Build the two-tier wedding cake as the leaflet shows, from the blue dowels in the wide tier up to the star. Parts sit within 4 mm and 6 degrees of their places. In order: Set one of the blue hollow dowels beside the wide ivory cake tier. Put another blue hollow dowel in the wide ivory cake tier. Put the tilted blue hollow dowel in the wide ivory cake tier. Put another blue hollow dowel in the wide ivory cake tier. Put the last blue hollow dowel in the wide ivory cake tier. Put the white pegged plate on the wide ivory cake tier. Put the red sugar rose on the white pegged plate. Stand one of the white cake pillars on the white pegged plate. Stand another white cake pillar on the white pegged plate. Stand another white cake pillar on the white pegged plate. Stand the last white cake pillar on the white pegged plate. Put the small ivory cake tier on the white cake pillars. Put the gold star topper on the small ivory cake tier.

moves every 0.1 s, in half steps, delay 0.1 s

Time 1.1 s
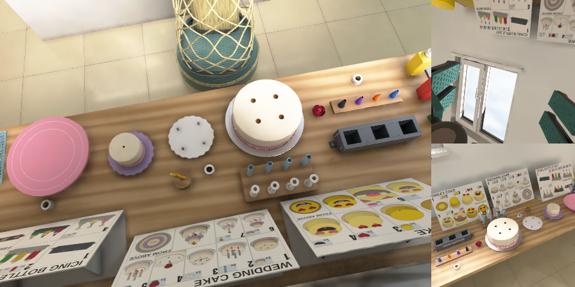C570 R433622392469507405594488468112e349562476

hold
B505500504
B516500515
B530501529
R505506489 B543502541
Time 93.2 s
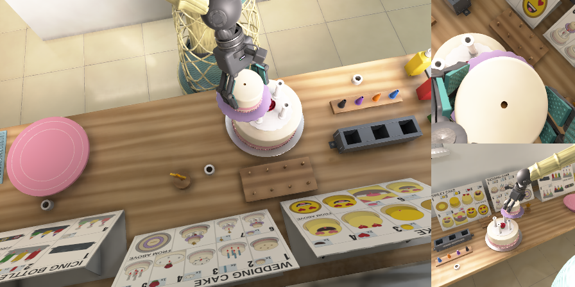C570 R521664346527591470426500432096e401567399

R584502520499492499500
R553520512
R521532507501498499500
R503522503
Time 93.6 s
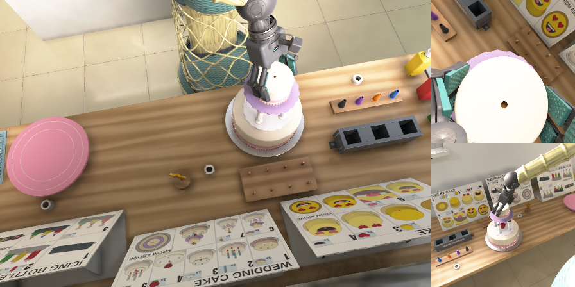C570 R536666350529591471430499429096e413566396

R499506499
hold
hold
hold
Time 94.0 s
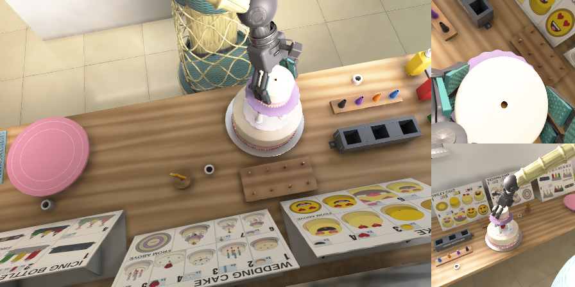C570 R536669350529591471430500428096e413566395

R499502501499500501500
R499506501
R500508503
R500508500
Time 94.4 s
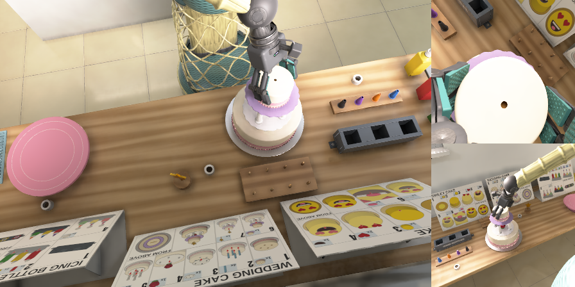C570 R536670350529591471430499429096e414566395

R500508500
R500508500
R500508503
R500510503500500500516e501506496
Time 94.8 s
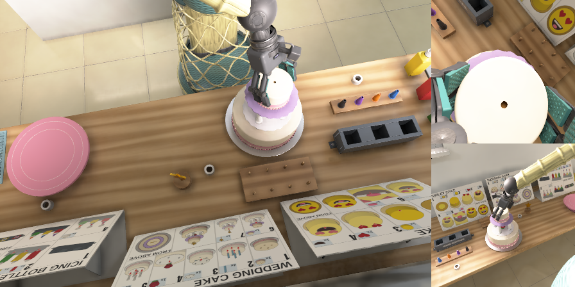C570 R536672350529591471430499429096e415566395

Re500506497
hold
R500500500
hold
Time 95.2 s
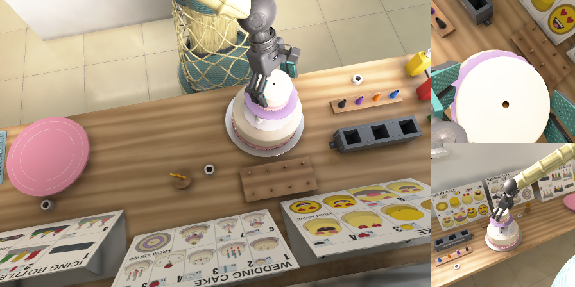C570 R536673350529591471430499429112e415567394

hold
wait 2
R499500501
hold
hold
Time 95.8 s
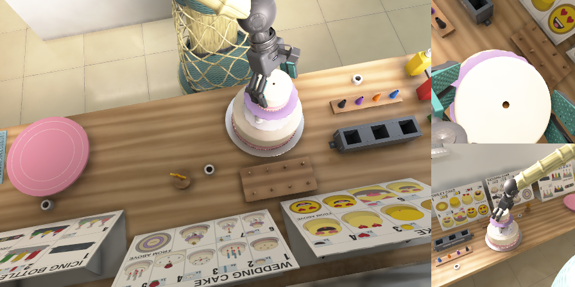C570 R536674350529591471430499429112e415567394

hold
R499472501
R493442499500500500494e475492515
R479424488500496500500e451500514
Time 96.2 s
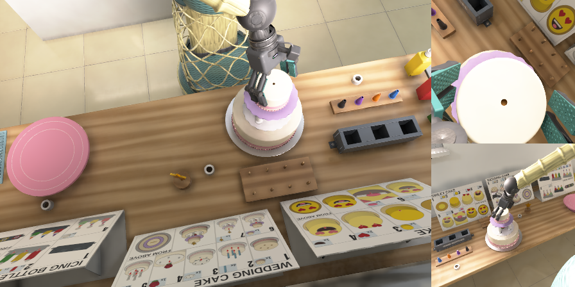C570 R535667350529591471430499429111e412566396

R460428472500492500489e435514510
R438458457500490500500e424530501
R423492445500490500486e418544493
R417514442500486500500e416558489
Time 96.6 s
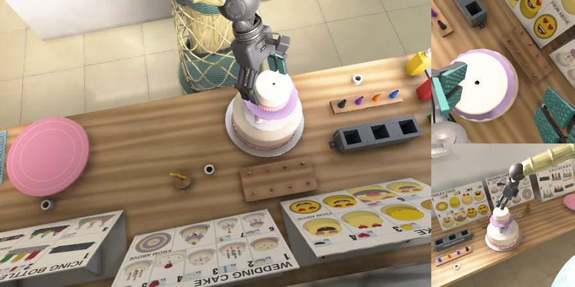C570 R525657343531591472435499424097e400569397

R417522445500482500486e418564490
R417524445500482500500e422564491
R417526445500484500489e431562494
R418528446500484500500e436560497
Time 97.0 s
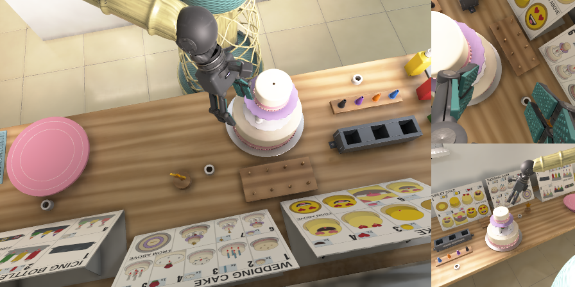C570 R503663328535591477446500416066e378586395

R420530448500484500487e441560498
R420532448500484500500e446560498
R421536446500482500491e453558499
R423540448500484500500e459556499
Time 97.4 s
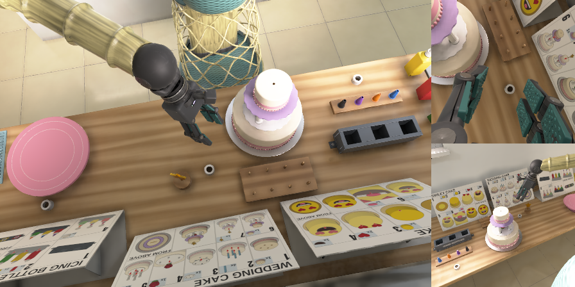C570 R485670316538591482458500409046e366600395

R424544449500488500491e465552499
R428550450499488501500e472550498
R433556452499488501491
R443562456500486500500
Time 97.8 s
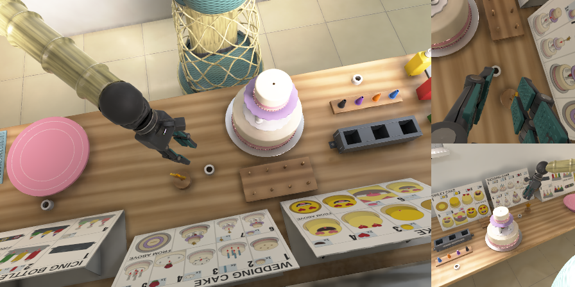C570 R471679306540591486467500406033e360609394

R453562463500488500500
R473554476499494501500
R494540489
R503522497
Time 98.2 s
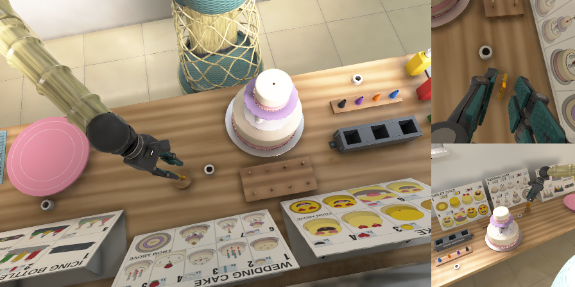C570 R462693299541591489473500404028e358617392

R503506500500500500500
hold
hold
hold
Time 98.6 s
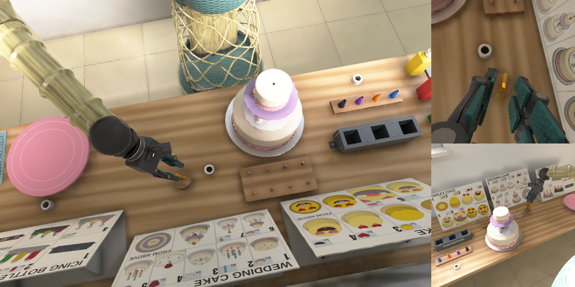C570 R462694299541591489473500404028e358618392

hold
hold
R503498500
hold
R501498501
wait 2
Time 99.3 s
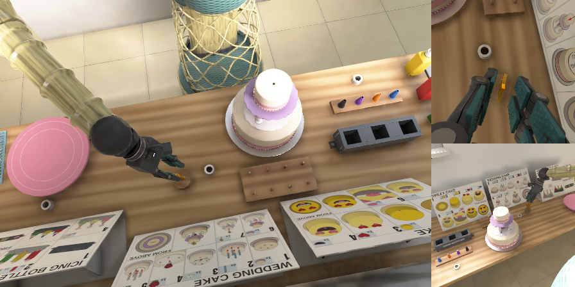C570 R462694299541591489473500404028e358618392

R514514497e507510490
R525530491500498500497
R522540491
R517538494500498500494
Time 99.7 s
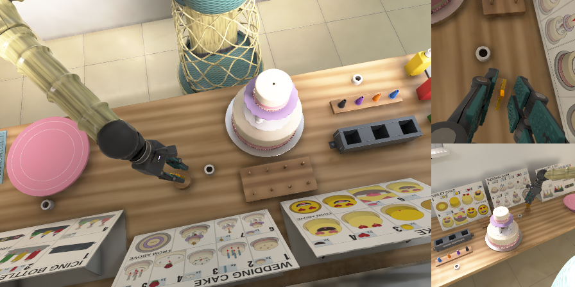C570 R466698297541591489474500403025e360619389

R511534500
R506528500
R503516500
hold
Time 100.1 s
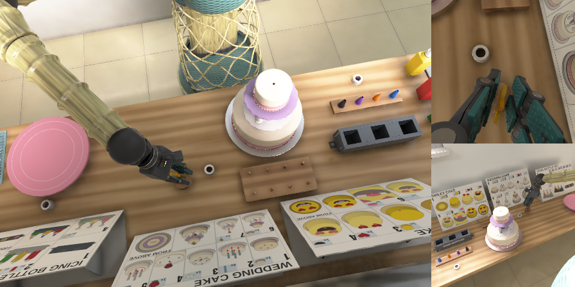C570 R468706297541591490475500403020e363621386

R499500501
R499500501500500500480
hold
hold
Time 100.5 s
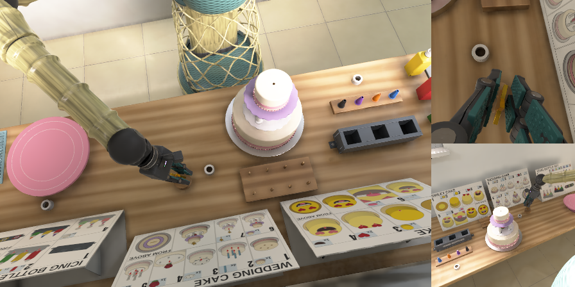C570 R467706297541591490475500403006e363621386

R501498501
hold
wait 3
R500476500
R501450501e493486510
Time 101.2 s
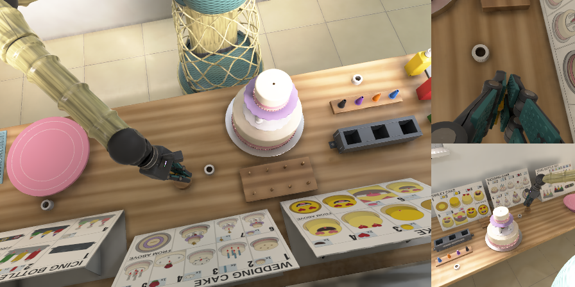C570 R467705297541591490475500403006e363621387

R507428507e495480511
R517420514500498500500
R536420526499492501500
R553422537500488503500
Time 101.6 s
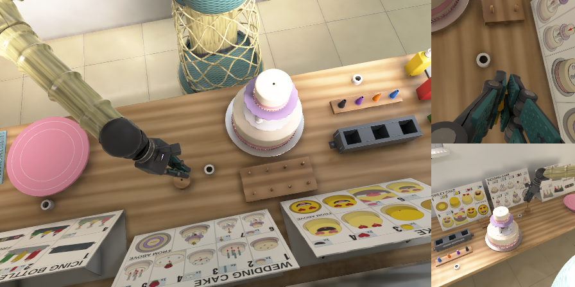C570 R470689299541591490476500403006e363614389

R560424544501488501500e520466500
R563428544501490501500e521470498
R563434547500490500500
R566438550500490500500
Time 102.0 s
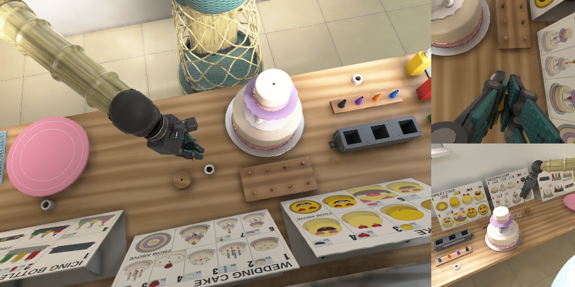C570 R483673309541591493484499401006e368606389

R572440553500488500500
R572444555501486501500
R570446554501486501500e537470494
R572448555501486501500e538472492
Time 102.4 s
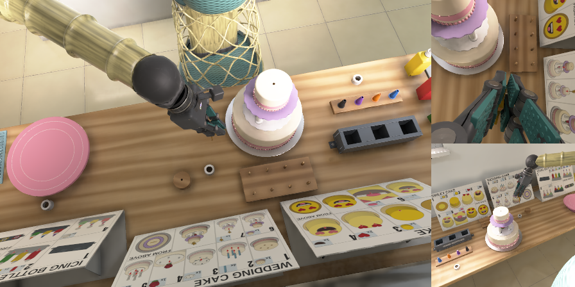C570 R496662319540591496493499400006e374600389

R573452557500488500500e541470492
R575452558500488500500e544466495
R575454558500486500500e548468494
R573454557501486501500e549470492
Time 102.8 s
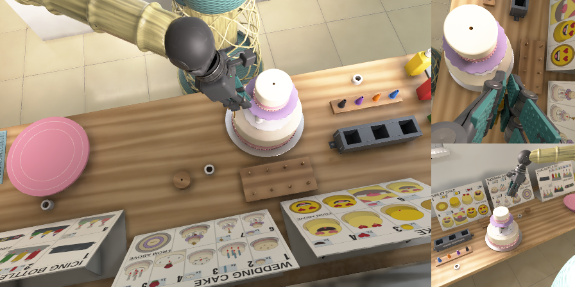C570 R514650333540592501504499400006e385590387

R573458557501484501500e552470492
R575460555500484500500e554472493
R572472555500490500500e552476495
R562490548500494500500
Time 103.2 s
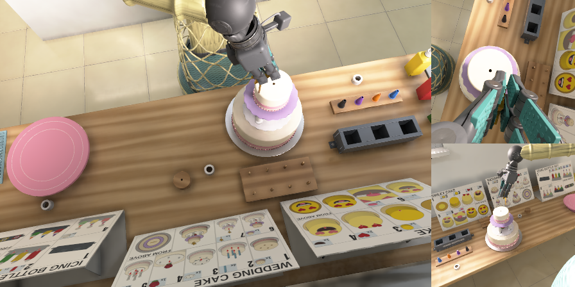C570 R531641346538592505515499401006e397584386

R539514529
R514530511
R501524501
hold
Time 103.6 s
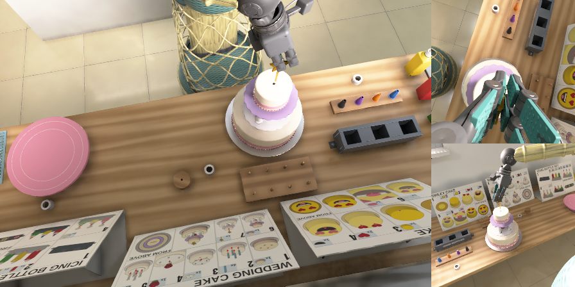C570 R538644351538592506517500401006e401583385

hold
hold
hold
hold
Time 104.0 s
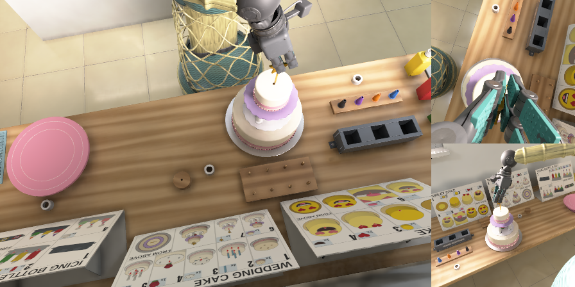C570 R538644351538592506517499401006e401583385

R500500500
R500502500
hold
hold
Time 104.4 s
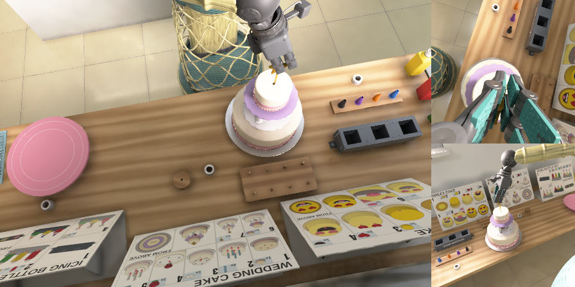C570 R538645351538592506517499401006e401583385

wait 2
R499502501501500501500
R499504501503500503500
R500506500
R500508500
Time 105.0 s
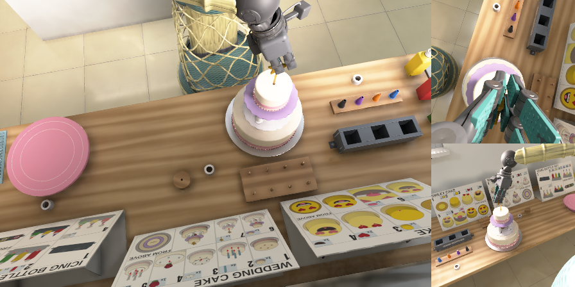C570 R537645351537593507517501401006e401584384

R501510501
R501510501
hold
R500502500
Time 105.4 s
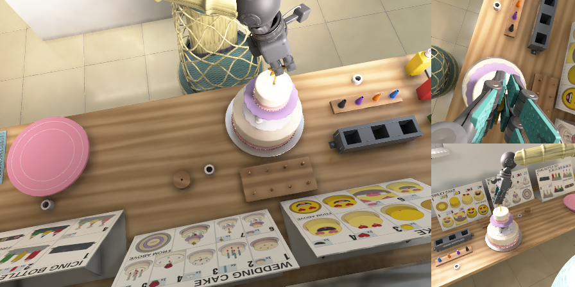C570 R537648351537593507517501401006e402584384

hold
hold
R500512500
R500524500
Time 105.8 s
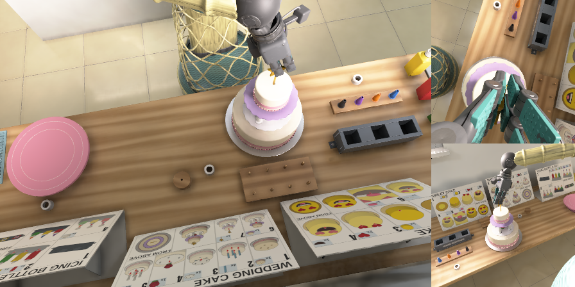C570 R537648351537593507517501401006e401584384

R500528500e498514490
R501524501
R501518501
R501512501500500500520
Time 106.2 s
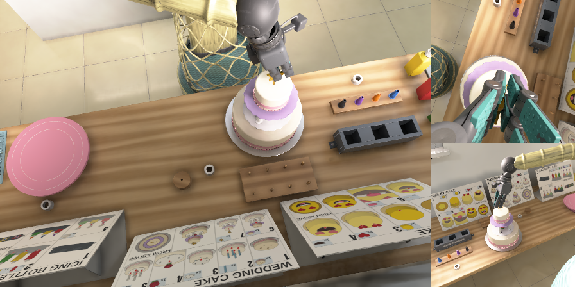C570 R537654351537593507517501401006e401586382

hold
R500502500
hold
hold
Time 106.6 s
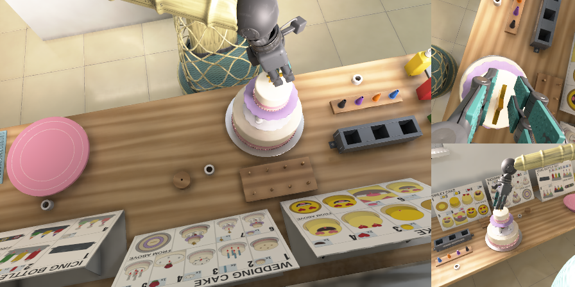C570 R537655351537593507517501401026e401587382

hold
hold
R499472501500500500504
R497444503500500500515
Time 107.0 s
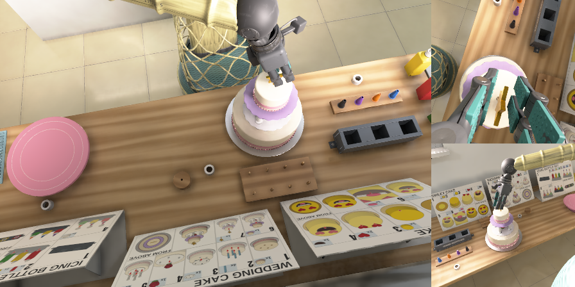C570 R537654351537593507517501401026e401587382

R493422513e492478520
R488412521500500500513e485476524
R482412524e481474529
R481422529500500500508e481474529
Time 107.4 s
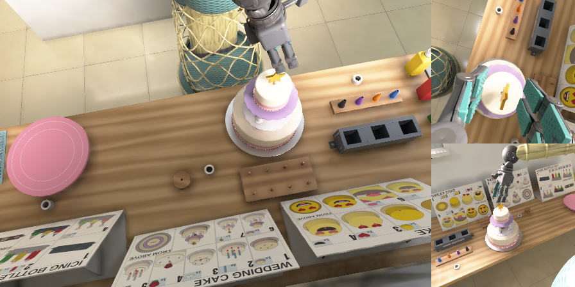C570 R534634355538592507517501401054e398581388

R485442527e483480523
R489460520e489488514
R494480509
hold
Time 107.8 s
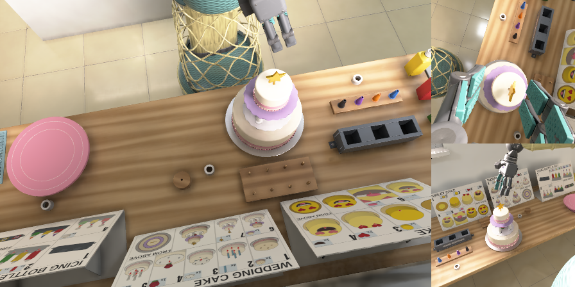C570 R531625359538592507517501401060e395578392

R500500500
hold
hold
hold
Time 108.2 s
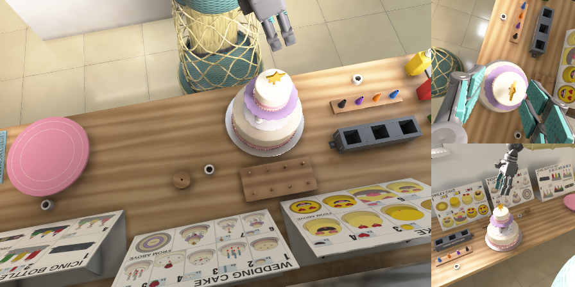C570 R531625359537592507517501401060e395578392

hold
hold
hold
hold
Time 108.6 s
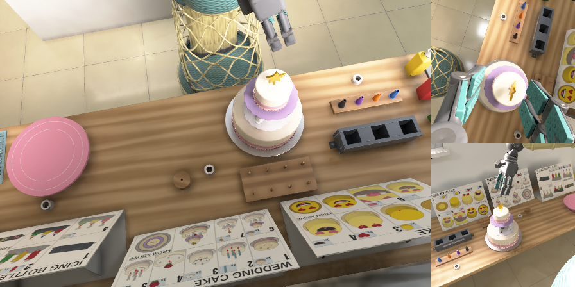C570 R531625359537592507517501401060e395578392

done
